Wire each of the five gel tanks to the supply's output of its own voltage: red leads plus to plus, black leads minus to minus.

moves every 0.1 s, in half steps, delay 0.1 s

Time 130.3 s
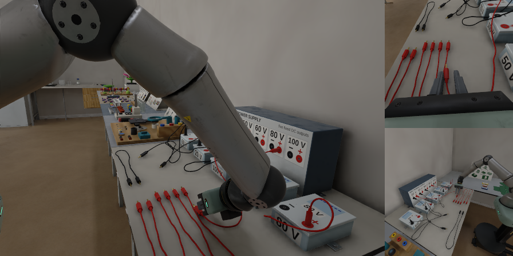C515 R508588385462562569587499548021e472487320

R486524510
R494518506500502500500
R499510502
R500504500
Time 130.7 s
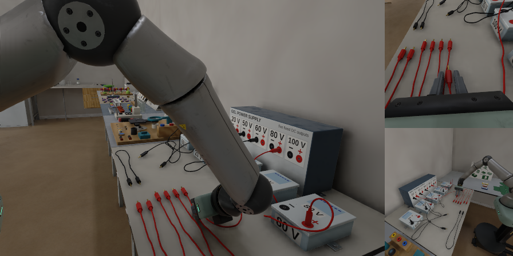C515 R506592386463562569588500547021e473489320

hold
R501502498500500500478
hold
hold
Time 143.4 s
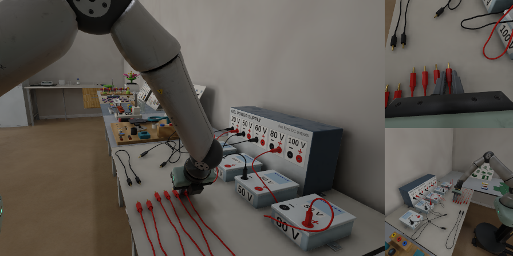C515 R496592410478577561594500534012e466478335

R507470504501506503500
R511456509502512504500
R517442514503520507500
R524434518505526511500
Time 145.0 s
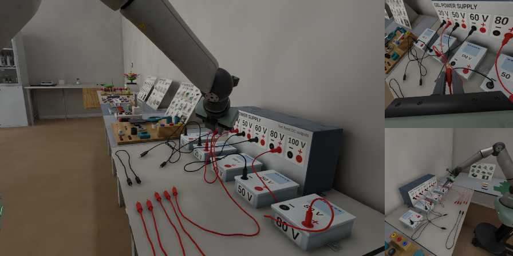C515 R525548429516566573584530455012e451462345

R564502540505534511500
R564508540505536511500
R561518538505536511500
R555530536505534511500
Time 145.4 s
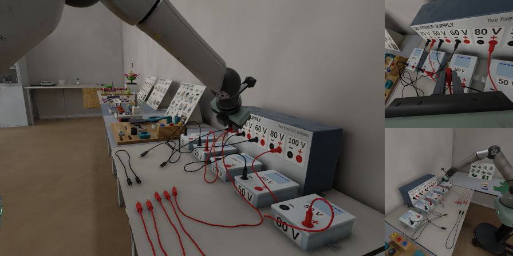C515 R539549438529565570566539436012e455469355

R549544535505534511500
R546552533505534511500
R543550529504528508500
R541544525503520507500
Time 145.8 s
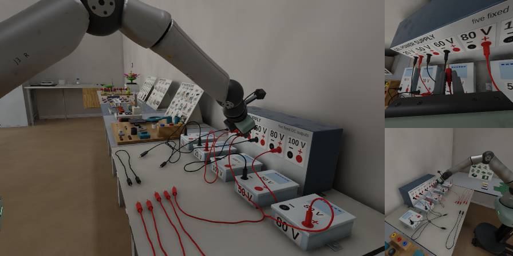C515 R550558446541566564545546424012e458480367

R534536520502512504500
R528526516502506501500
R519516508500504500500
R512510503
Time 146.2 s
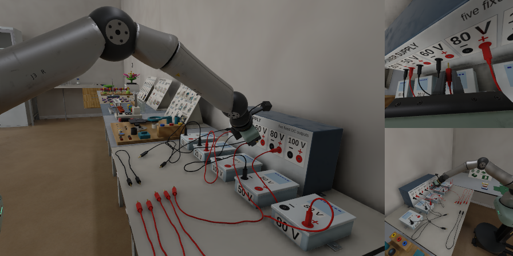C515 R557565450544566561537549421012e460488373

hold
hold
hold
hold
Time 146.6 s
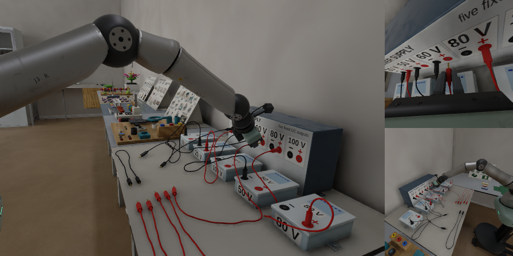C515 R558566450544566561537548420012e461489373

hold
R505498503
R509496504500502500500
R511498505
R510500507
R511500505
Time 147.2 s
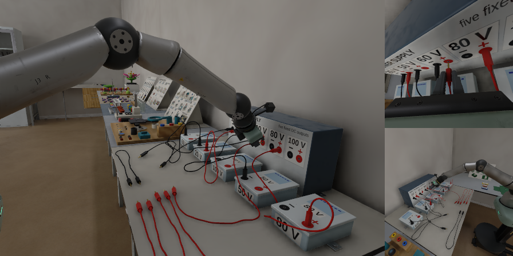C515 R560565451545566560536548420012e461492375

R509500501
R506500502
hold
R502500501
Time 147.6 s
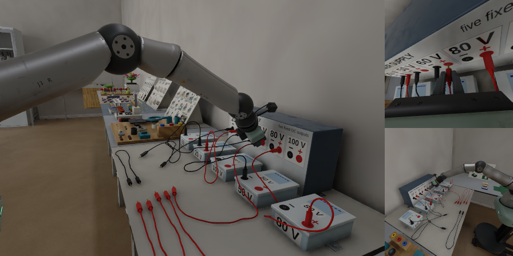C515 R561565451545566560536548420012e461493375

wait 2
R508500503
R513500506
R517500507
R516498505501502498500
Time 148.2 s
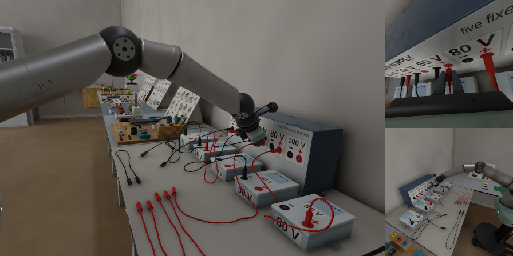C515 R562565452544567560536548420012e462495376

R520498506
R522496507
R518496505
R513496502502502494500
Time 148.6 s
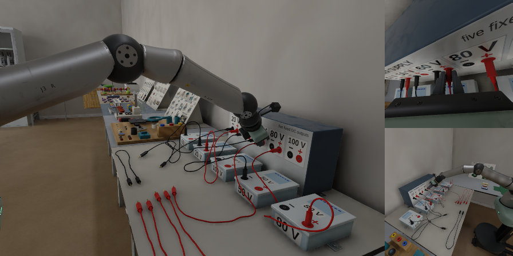C515 R564565453543567560536548420012e463498377

R506498502
R498500499502502497500
R497500498
hold
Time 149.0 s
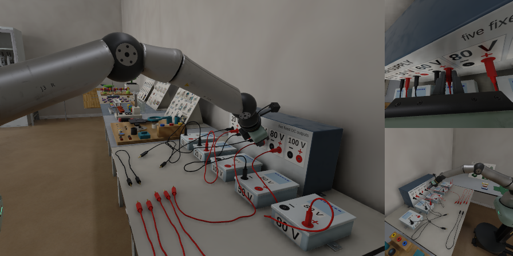C515 R564566453545566560536548420012e462496376

hold
R498500499500500500510
R498500499500500500506
hold
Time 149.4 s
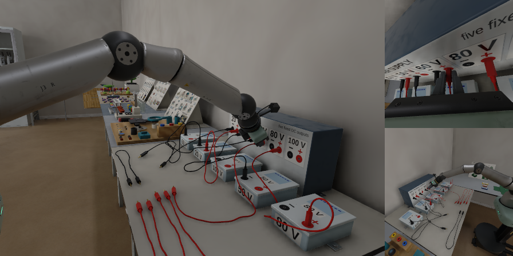C515 R563566452545566560536549420022e462496376

hold
R498500499
R496494495
R491488489
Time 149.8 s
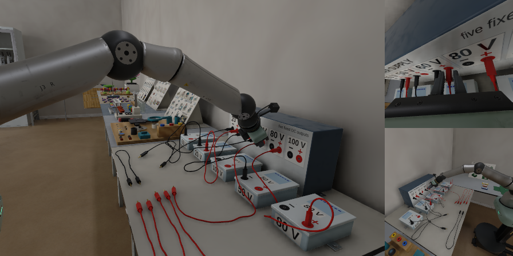C515 R563565452545566560536549420018e462495376

R480478480498496499500
R467468471498490496500
R451460462497482493500
R438458459495474489500
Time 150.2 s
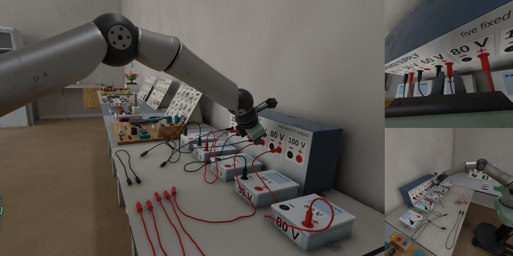C515 R557560447544565562541547422018e459482368

R427460459493468488500
R422466458493466488500
R420474454494464487500e483446421
R421486450494464487500e484456422
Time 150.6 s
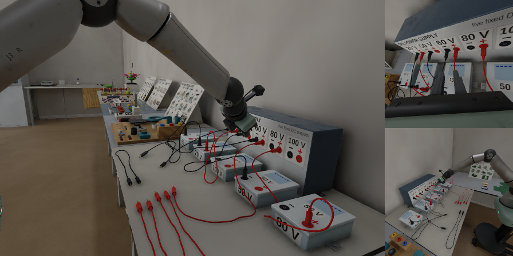C515 R541551438535564568563538432018e455468352

R420498447494464487500e483464431
R419510451493462488500e485472440
R425524450493462488500
R430538454494464487500
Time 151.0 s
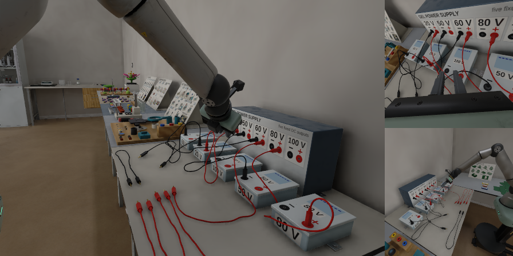C515 R523552426522565573582528451018e452461337

R433552456494464487500
R437562458493464486500
R440564460493464486500
R437566461493464488500
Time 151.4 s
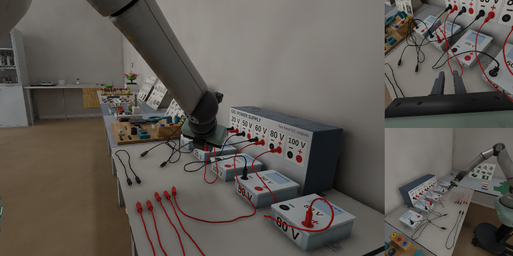C515 R509564417510567574595515474018e454463329

R438568459493464488500
R440564460494464487500
R447558465495468489500
R453550469495472489500
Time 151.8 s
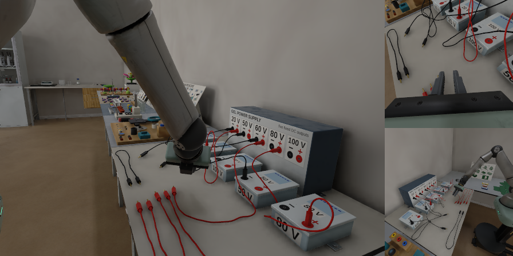C515 R495578408497570572600505500018e459468323

R468536476496480492500
R481522485498490496500
R492510494498496499500
hold
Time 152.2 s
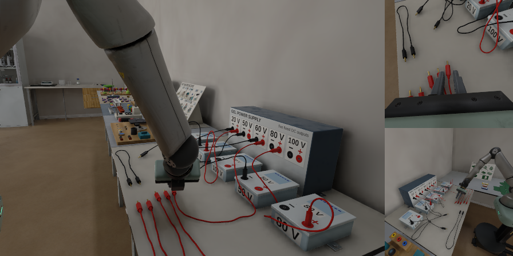C515 R489585404491572569599500513018e461470321

hold
hold
R500504507
R500510514
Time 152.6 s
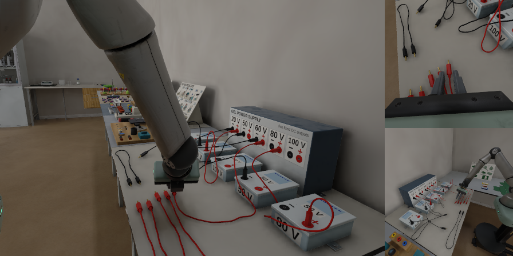C515 R489585404491572569599500513018e461470322

R499518523500498500500
R498522528
R499524523
R498524513
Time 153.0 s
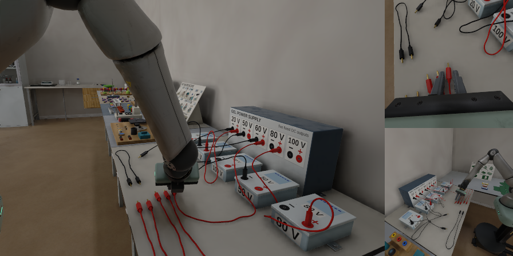C515 R489589409490572569599500514018e464475324

R498518506
R499510502
hold
R503502499
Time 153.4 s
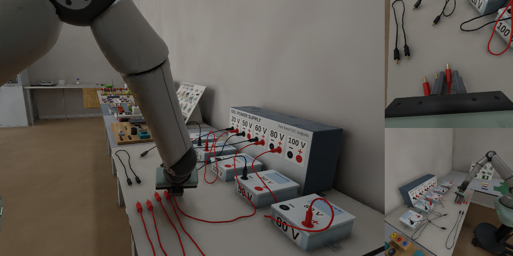C515 R488592410490572569599500514018e466477324

R502500501500500500481
R500500500
hold
hold
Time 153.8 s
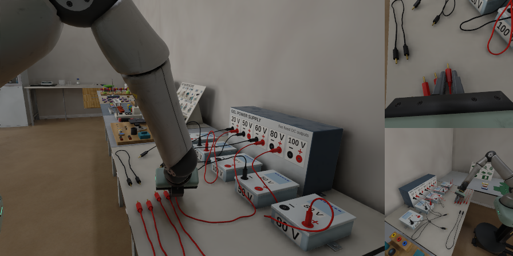C515 R489593410490572569599500514012e466477324

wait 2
R500494500
R501486503499500497500
R499476512497496493500
R500472522494492491500
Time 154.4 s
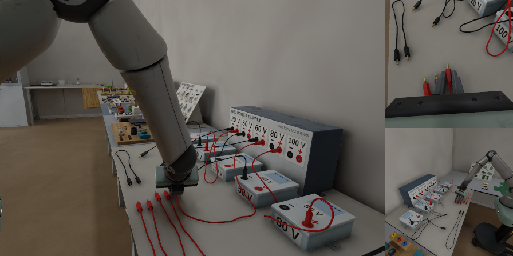C515 R489589411491573568599498515012e464474326

R503474535490486486500
R505476544489482481500
R503480553487478477500
R506482557486478474500
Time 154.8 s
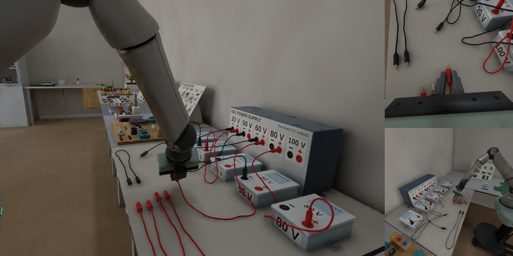C515 R490584421493579561595486529012e458468340

R506484559486478474500
R506482557486478474500
R506482557484478473500
R506484557484478473500
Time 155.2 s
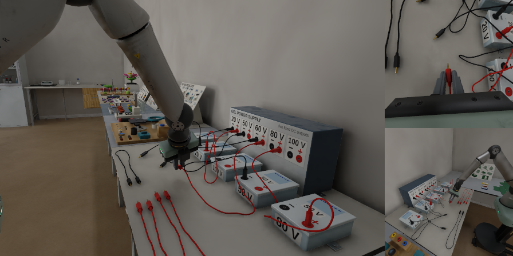C515 R491580433500586551584472547012e450465356

R507484558486478474500
R507482558486476474500
R506482557486476474500
R506484557486478474500
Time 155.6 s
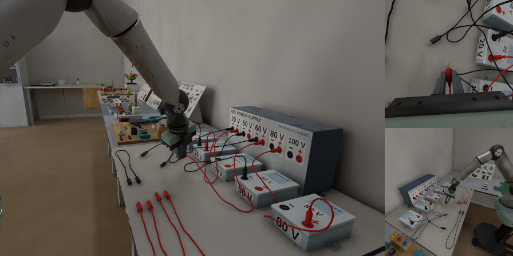C515 R493577446509590542567463564012e441465371

R506486557484478473500
R505486558484478473500
R505484558486478474500
R506482557486478474500
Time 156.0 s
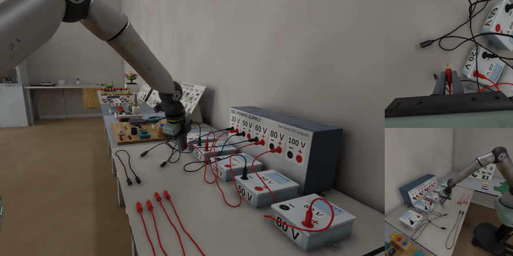C515 R494573459521592534547460579012e432468384

R506486557486478474500
R505486558486478474500
R506490557486476474500
R505492558487476472500
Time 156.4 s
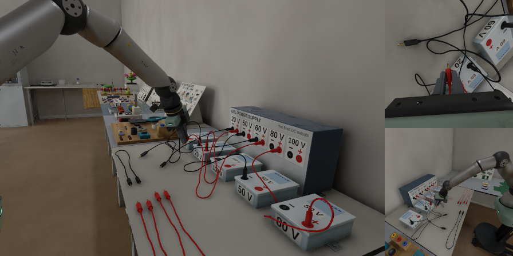C515 R495570472533590529524463590012e425474394

R505496558487478472500
R504498560486478474500
R505498558486478474500
R505498558486478474500
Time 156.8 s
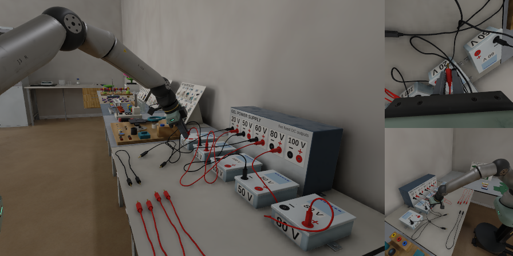C515 R496569485546585526501470595012e419483404

R504498560484478473500
R504498560484476473500
R502496562486476474500
R505496558489478473500
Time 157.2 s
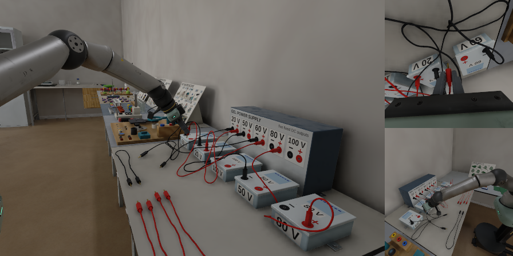C515 R497568499558578526479484596012e416495412

R505502554489480476500
R507508548490482479500
R508514534493488486500
R506518523496492492500
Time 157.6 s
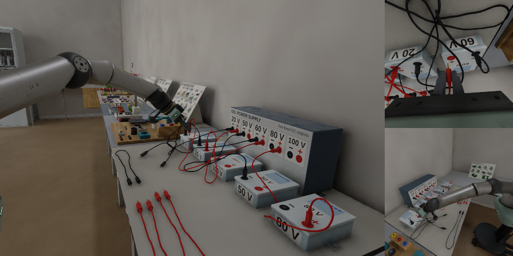C515 R498570509565570528465496594012e416508416

R507516512
R504514505
hold
R500502500
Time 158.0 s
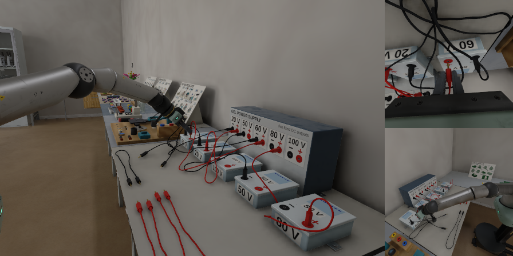C515 R499573510566570528463497593012e418512417

hold
hold
R502502504499500497500
R504502505498500496500
R502504504
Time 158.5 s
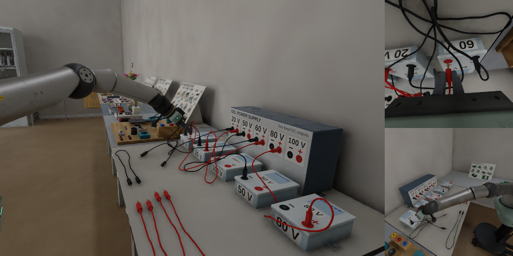C515 R500573511567569528463498593012e418514417

hold
R499506502
R499510502
R500512500
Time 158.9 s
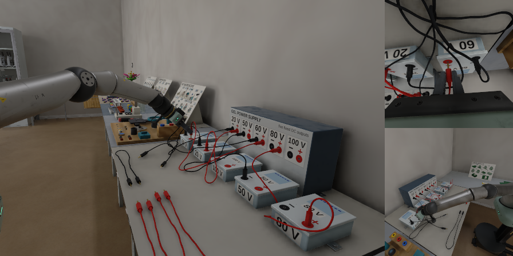C515 R500574511567569528463498593012e418515417

R500512500
hold
hold
hold
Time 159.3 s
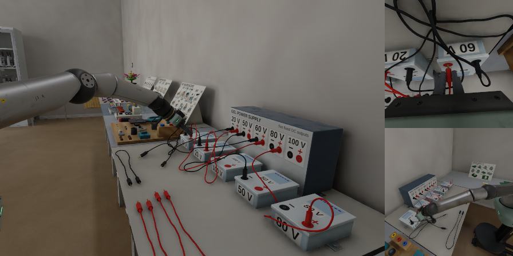C515 R500576511567569528463498593012e418516417

R500512500
R500518500
R500524500
R498524499
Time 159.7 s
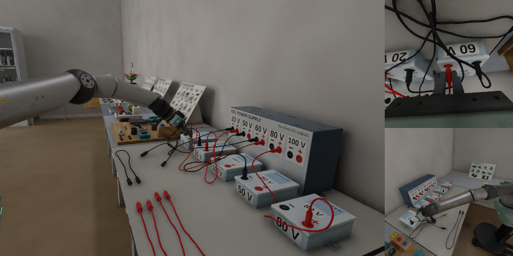C515 R500577511567568528463498593012e418517417

R499528497
R499534497497500505500
R499528497
hold
